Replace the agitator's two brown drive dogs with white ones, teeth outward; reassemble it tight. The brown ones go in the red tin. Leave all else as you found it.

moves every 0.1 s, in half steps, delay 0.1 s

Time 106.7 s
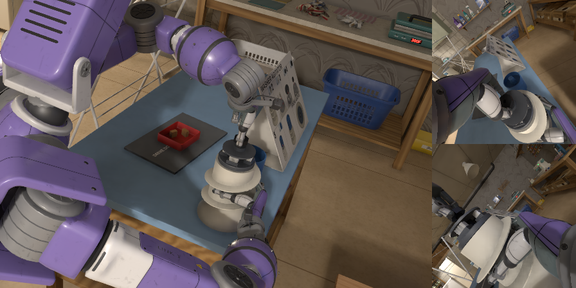C531 R544673487439502579578490561096t515485622i521605625m504601627r487617616e530648371 L541639489501600499476499403018t515476624i515432625m507455562r490457556e473586508

L501502502500538500500t502473492i505526491
L501502502498572501500t502472491i505527490
L501502502498602501500e433514563
L502502499498616501500
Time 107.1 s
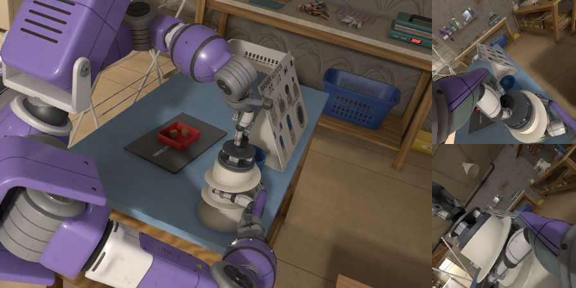C531 R544673487439502579578490561096t514485622i521605625m504601627r487617616e530648371 L541639489500600499444499417018t514476624i517433625m507455562r490457556e465588517

L500502500497620499500e425534562
L500502500497616499500
L500502500499612498500
L502502499499604498500
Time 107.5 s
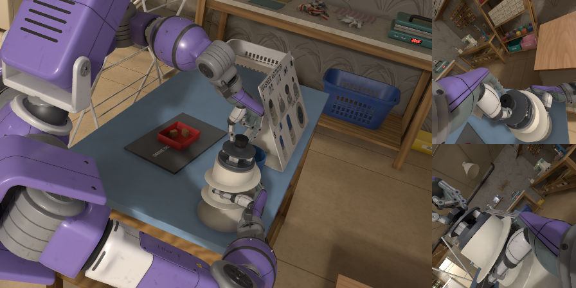C531 R544673487439502579578490561096t515485622i521605625m504601627r487617616e530648371 L542639489498600499401498486017t514476624i517433625m507455562r490457556e453595526

L502502499497604499500t505472491
L502502499498604501500e524548500
L502502499498608501500e546560485
L499502498498612501500
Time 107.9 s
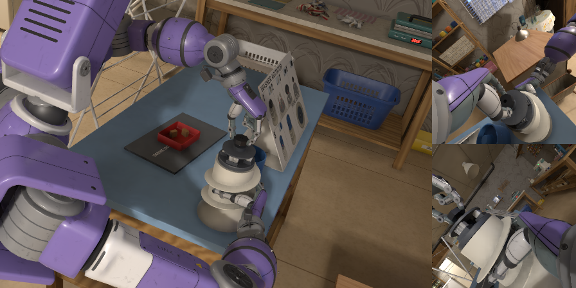C531 R544673487439502579578490561096t515485622i521605625m504601627r487617616e530647372 L542639489498600501418498557018t515476624i517433625m507455562r490457556e457605527

L499502498498600501500
L499502498498580501500
L499502498498546501500
hold
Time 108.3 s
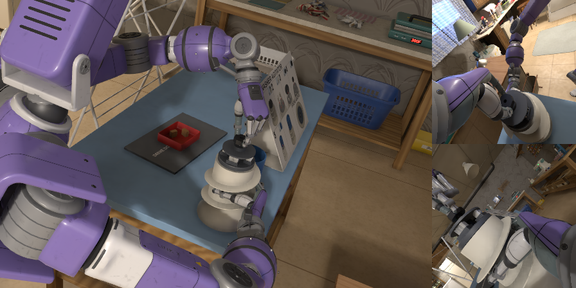C531 R544673487439502579578490561096t515485622i521605625m504601627r487617616e530647372 L542639488499600500468500595018t516476624i517433625m507455562r490457556e468609520

hold
L497500504t503474492i502524492
L491496509502498499500t501488497i500511497
L469496515502488499500t500501500i501500500
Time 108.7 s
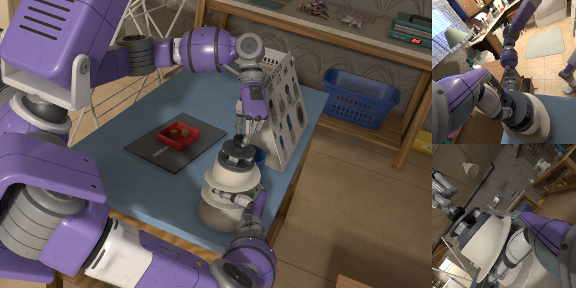C531 R544673487439502579578490561096t515485622i521605625m504601627r487617616e530647372 L541639489498600500470500596018t515476624i517432625m507455562r490457556e468609520

L451498519500478500500i501500500
L452500530501474502500t501503501i501501500
L468500540500472500500t501504500i501502499
L493498541500472500500t500505500i500500499
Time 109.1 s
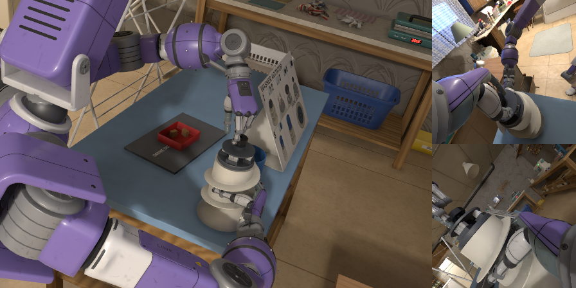C531 R544673487439502579579490561096t515485622i521605625m504601627r487617616e530647372 L533639493498600501457499590021t515478624i517429626m507455562r490457556e456610527

L512500539500472500500t500505500i499495500m500501505r500502504e480492509
Rt497530505 L531500527500472500500i498495500m500502507r500503506
L540502510500474500500i498493500m500502508r500502508
L541500485500474500500i497492500m500500506
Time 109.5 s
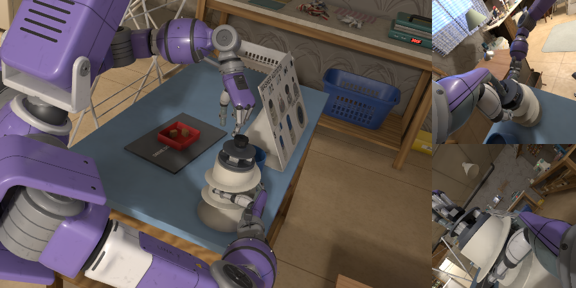C531 R544673487439502579579490561096t515485622i521605624m504602627r487617616e530648371 L536639500498600500440499580024t515482624i517430625m507457568r490459560e455609528

L530502466500472500500i497490501m500500505r500500504
L509502449500472500500i497490501
L489502445500474500500i499492501r500500502
L469500453500474500500
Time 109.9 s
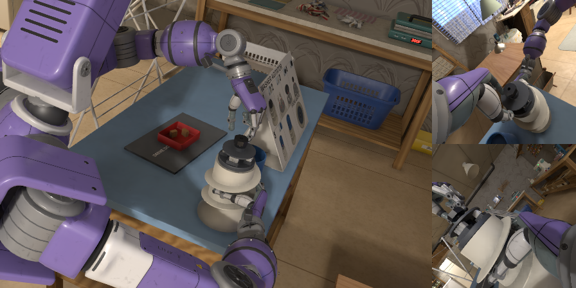C531 R544673487439501579578490561096t514485622i521605625m504601627r487617616e530648371 L541639493498600499426499567029t515483624i513420625m507457574r490460565e455608528

L455500466500474500500i501501500e454486520
L450500488499472498500i501503500
L456500510500474500500i502506500
L471500532500474500500i501507500
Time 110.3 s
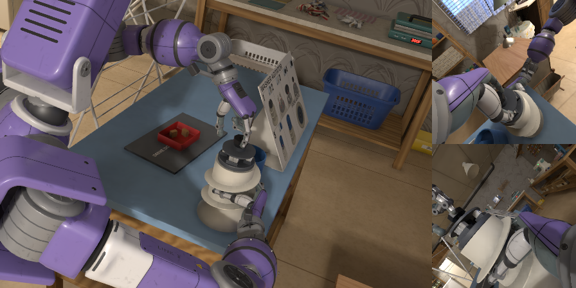C531 R544673487439501579578490561096t514485622i521605625m504601627r487617616e530648372 L532639488499600499414499551032t515483624i514416626m507457574r490459566e445606531

L489500543500472500500i500509500
Rm501487501r501493502 L512500543500472500500i499508499
L531500532501472502500i498503499
Rt495528504r501493502 L543502511501472502500
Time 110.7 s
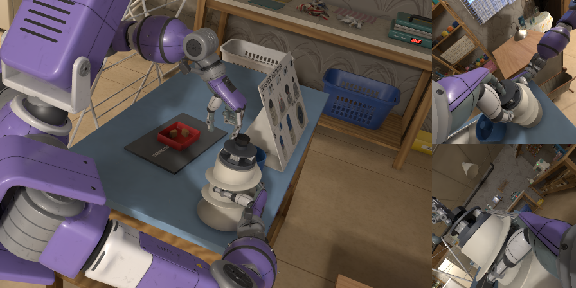C531 R544673487439502579579491561096t516486622i521606624m504602627r487618616e530648371 L531639495499600499406500535025t515483624i516429625m507457574r490459566e442605532

L544504490500472500500i498495500
Rm500487500r501495502 L536504468500472500500i499493501
L521502450502474499500i499492501
L501500442502474499500i500493501e524478486
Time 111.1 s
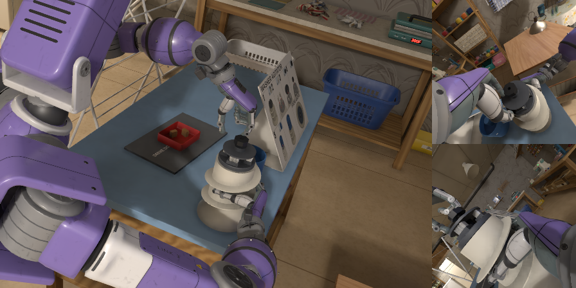C531 R544673487439501579579490561096t514485622i521604625m504601627r488617616e530648371 L537639494499600498402499517026t515483624i514428624m507457574r490459566e448604530

Ri500492502m500490500 L480500445500474500500
L465500464500474500500i502502500
L456500483500474500500i502506500
L459500506500474500500i502508500
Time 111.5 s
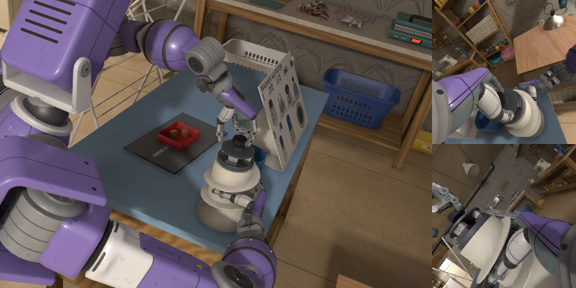C531 R544673487438501579578490561096t514484622i521605624m504601627r488617616e530648371 L534639483500600499400500496032t515483624i515416625m507457574r490459566e449600529

L468502526501474502500i500510500
L487502542501472502500i499509500
L509502547501470502500
L531502536501470502500i498498500
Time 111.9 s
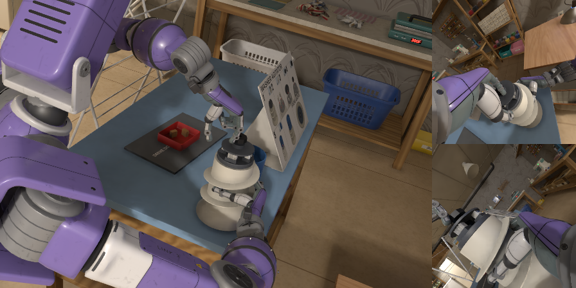C531 R544673487439502579579491561096t515485622i521605624m504601627r488617616e530648371 L529639488500600499403500478024t515483624i517431625m507457574r490459566e446600530

L544502517501472502500i498494500
L548504490500474500500i498491500e553482472
L544504468500474500500i499490500e560482467
L530500450500474500500i500492500e563482461
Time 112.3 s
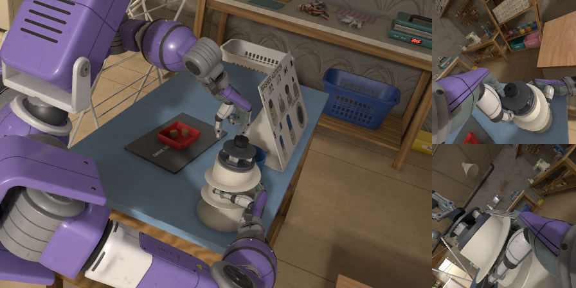C531 R544673487439501579579491561096t514485622i521605625m504601627r488617616e530648371 L535640491499600499408499461025t515483624i514429625m507457574r490459566e452599528

Rt498531505r499497501 L514500445500474500500
L492500451500474500500
L474500459500474500500i502505501
L461500483501474502500i501506501
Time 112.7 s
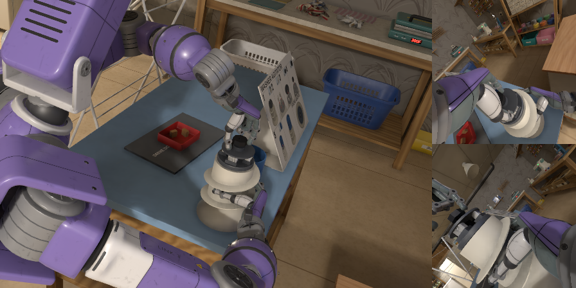C531 R544673487438501579578491561096t514484622i521604625m504600627r487616616e530648372 L538640480500600498419499442031t515483624i514417625m507457574r490459566e464595520

L458500505501472502500i501508500
L468502526501472502500i499508500
L484502541501472502500
L508504545501472502500i498499500
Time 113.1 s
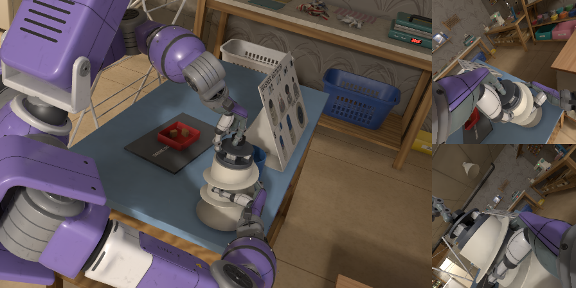C531 R544673487439502579578491561096t515485622i521604625m504600627r487616616e530648372 L531639481500600499431499428025t515483624i517430625m507457574r490459566e463595521

L528504540500472500500i498494500e513496490
L545504521500472500500i498491501
L555502500500472500500i499489501
L552500475500474500500i500492501
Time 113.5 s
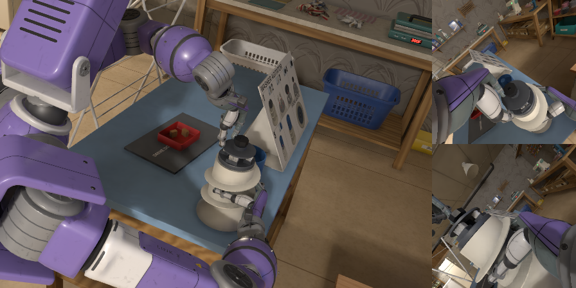C531 R544673487439502579579491561096t515485622i521604625m504601627r487616616e530647371 L536640488500600499447499415027t515483624i514426625m507457574r490459566e468594517

L542500458500476500500i501497500e553484444
L521500450500474500500i502502500e542472444
Rt499530505 L500500453500474500500i502506500e530466450
L478500464500474500500i501508500e514464464
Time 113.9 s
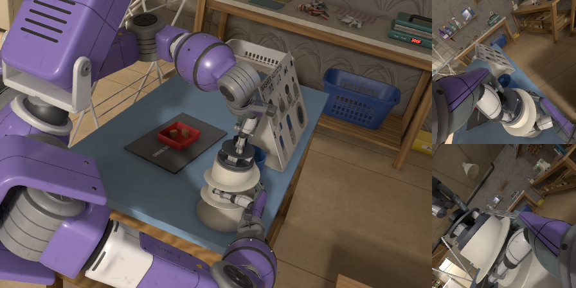C531 R544673487439501579578490561096t514485622i521604625m504600627r487616616e530648371 L543640480500600499464499407032t515483624i515416626m507457574r490459566e477590506

L464500480500474500500i500509499e499466480
L460500504500472500500i499508499e488468494
L467502524498472501500e483470501
L483502539499472503500i498499500e485474501
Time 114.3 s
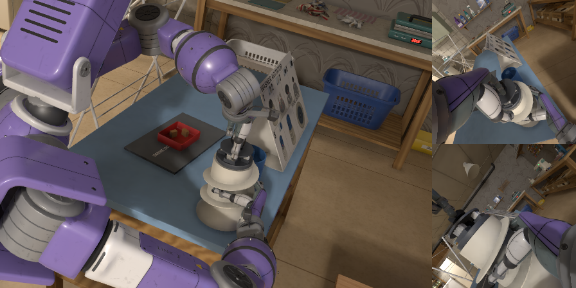C531 R544673487439502579578490561096t514485622i521604625m504600627r487616616e530648372 L536640477501600499482500402025t515483624i516430625m507457574r490459566e476583504

L502502546499472503500i498495501e496490497
L528502540500472500500i499492501e512504488
L544504532500474500500i499490501e523504474
Ri500490503m500488501r501497501 L536506525500484500500i500489501e516498477
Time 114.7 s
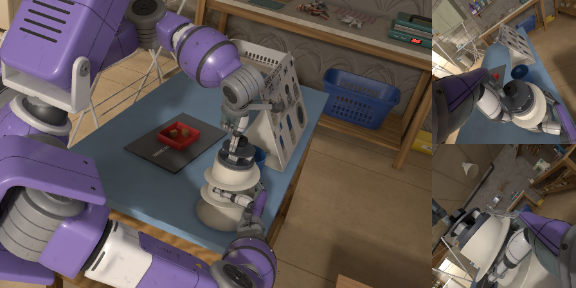C531 R544673487439502579579491561096t517487623i521606624m504602626r487617615e530647372 L537639485501600500502499400024t515483624i515432624m507457574r490459566e477581501

Rt494527504m501486501 L520508524i500488501e503494492
hold
L501500506i501500500
Li501504500
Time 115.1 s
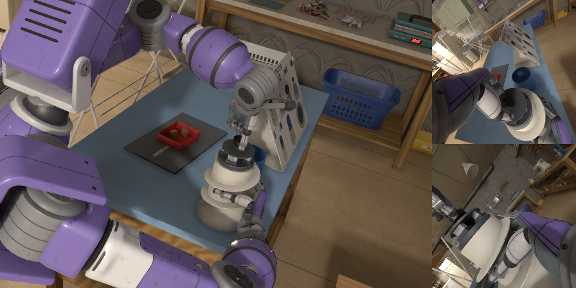C531 R544673487439502579579491561096t514486622i521604625m504601627r487617615e530648371 L541640489501600500507499400030t515483624i514419625m507457574r490459566e477581500

hold
L500500500500504500500t500497500i500502500
L499500503501518502500t500495500i500505500
L500498504501532502500
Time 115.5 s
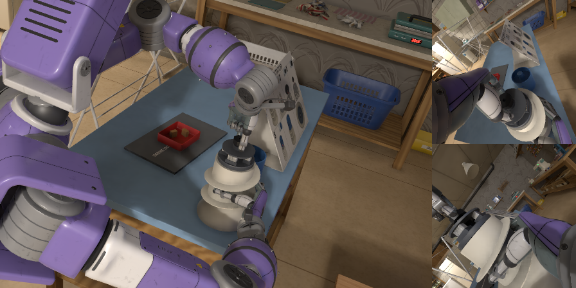C531 R544673487439502579579491561096t514486622i521604625m504601627r487617615e530647371 L541641489501600500505499400028t515483624i515423625m507457574r490459566e477581500

Rt499528504 L500498504501524502500t500496500i500505500
Lt500496500i500505500
Lt500496500i500505500
Lt500501500i500505500
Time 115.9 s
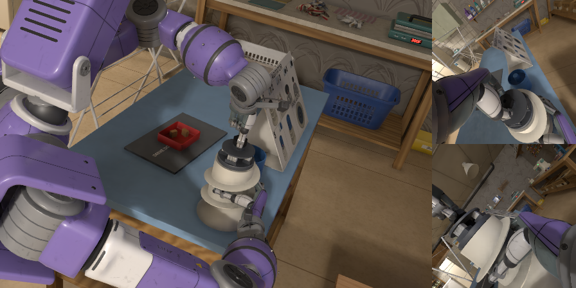C531 R544673487439502579578491561096t514486622i521604625m504601627r487617615e530647371 L541640489500600500491500400020t515478625i515428625m507457574r490459566e475580503

Lt500495499i500505499
Lt501484496i502515496m500500498r500500498
L500500500500502500500t502473492i503524492m500500497r500500497
Rt500528504r501496502 L500500500500514500500t503471491i504526491m500500497
L500500500500528500500i504527490m500500497r500500497
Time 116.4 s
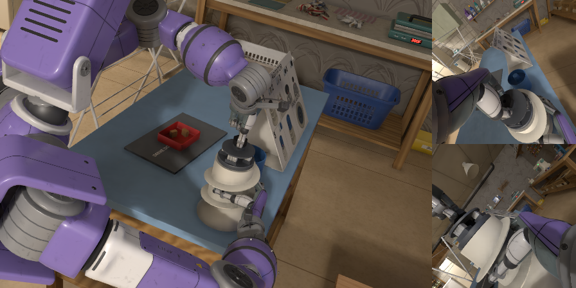C531 R544673487439502579578491561096t514486622i521604625m504601627r487617615e530648371 L541641489499600500489500401017t515476624i515432625m507457572r490459564e475580503

L500500500500536500500m500500497r500500497
L500500500500536500500t501472490m500500497e475496523
L500500500499536498500t499472490m500500497r500500497
Rm500487500r500495502 L500500500499536498500
